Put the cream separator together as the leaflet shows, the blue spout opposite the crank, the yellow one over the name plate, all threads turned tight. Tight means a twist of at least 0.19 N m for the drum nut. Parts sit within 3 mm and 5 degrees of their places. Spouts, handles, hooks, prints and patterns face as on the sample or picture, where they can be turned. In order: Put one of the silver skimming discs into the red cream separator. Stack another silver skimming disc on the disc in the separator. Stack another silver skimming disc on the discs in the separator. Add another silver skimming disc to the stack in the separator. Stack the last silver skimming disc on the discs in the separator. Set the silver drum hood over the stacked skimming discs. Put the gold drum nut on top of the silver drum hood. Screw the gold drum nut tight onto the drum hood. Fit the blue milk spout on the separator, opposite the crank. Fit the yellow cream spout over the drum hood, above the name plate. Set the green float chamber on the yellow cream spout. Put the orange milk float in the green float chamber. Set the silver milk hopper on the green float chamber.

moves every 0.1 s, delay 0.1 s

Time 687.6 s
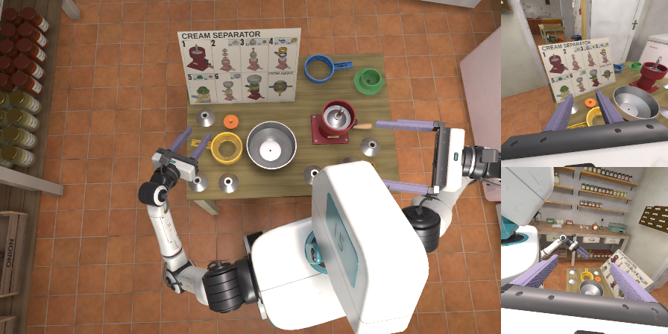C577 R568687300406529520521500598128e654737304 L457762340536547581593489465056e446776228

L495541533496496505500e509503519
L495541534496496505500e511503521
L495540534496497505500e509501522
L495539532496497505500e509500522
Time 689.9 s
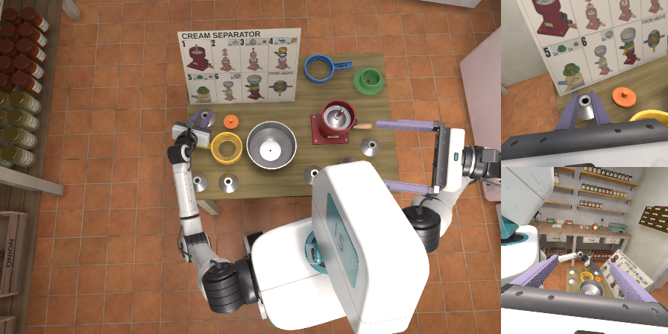C577 R568687300406529520521500598128e654737304 L455803372521560577597500474029e455776247

L500501500500500500490
hold
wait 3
L500490500
L503479500
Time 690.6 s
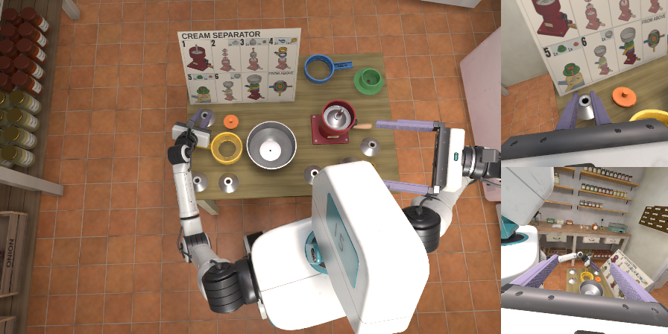C577 R568687300406529520521501598128e654737304 L455802371521560577597500474029e454776247

L514468499500503500500e500498507
L527465497500506500500
L539467497500508500500
L548472496500510500500
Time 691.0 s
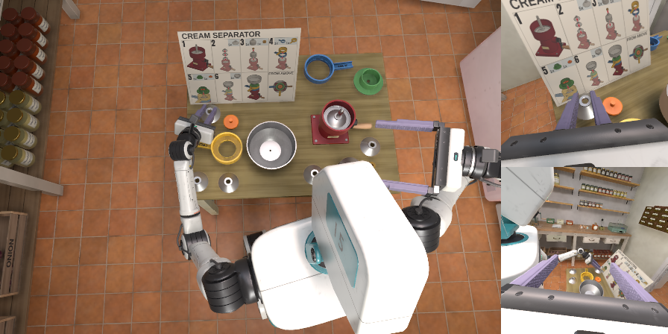C577 R568687300406529520521501598128e654737304 L465788370526560575594500467029e455775250

L551474495500511500500
L551474495500511500500e510498514
L551474495500511499500e512497516
L551475495500511499500e511496518
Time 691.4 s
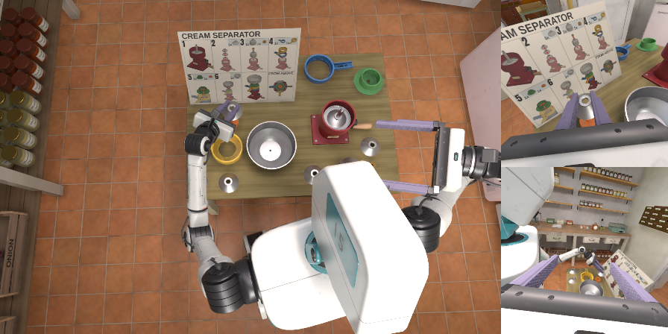C577 R568687300406529520521501598128e654737304 L488777368538560570588500452029e459774256

L551475494500511500500e511494519
L550475494500511500500e512493521
L550475494500511500500e514491522
L551475494500511500500e516490523
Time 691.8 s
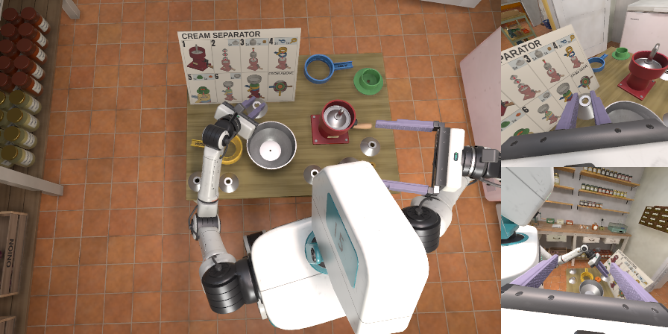C577 R568687300406529520521501598128e654737304 L510766366549560563579500439029e464771265

L551474494500511500500e517488523
L550475494500511499500e518487523
L550475494500510499500e520486522
L550476494500509500500e523485521
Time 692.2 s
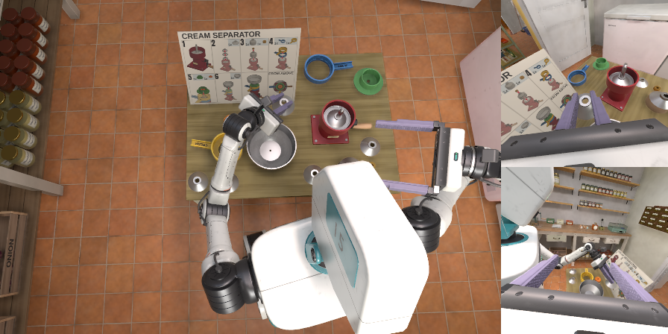C577 R568687300406529520521501598128e654737304 L532755363558560554568500427029e473765275

L551477494500509500500
L552480494500509500500
L553483494501510499500e515480519
L554488493501512499500e507477519
